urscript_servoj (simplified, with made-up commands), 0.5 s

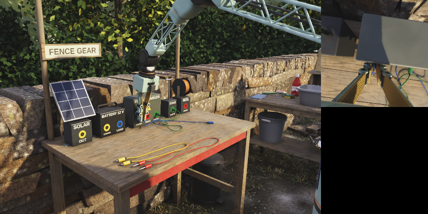R joints 5 67 66 1 37 -6, 1078 -89 68, 18 0 -98, 0 -100 0, 14. Torso joints 242. Base. Camera -51 941 514, 67 -70 -25, -72 -69 1
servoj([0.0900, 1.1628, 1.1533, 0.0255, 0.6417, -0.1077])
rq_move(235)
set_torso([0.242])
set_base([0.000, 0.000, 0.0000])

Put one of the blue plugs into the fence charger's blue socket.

servoj([0.0900, 1.1609, 1.1582, 0.0255, 0.6369, -0.1078])
rq_move(213)
